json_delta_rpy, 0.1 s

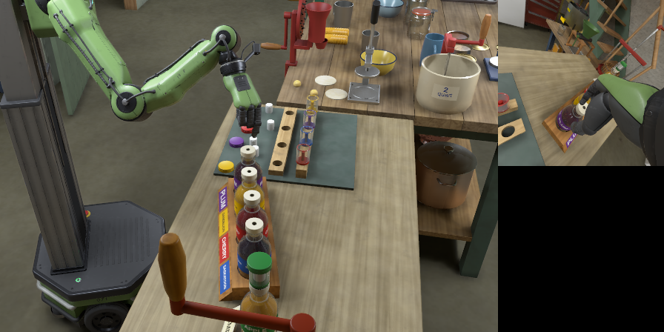R 510 -465 212, 0 0 -100, 23 -97 0, 26, tips 15 18 124, 15 76 125, 6 44 74, -10 40 66. Base. Camera 306 -1609 941, 14 79 -59, 98 -18 -1

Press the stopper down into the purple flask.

{"arm": {"position": {"x": 0.0, "y": 0.4, "z": -9.2}}}
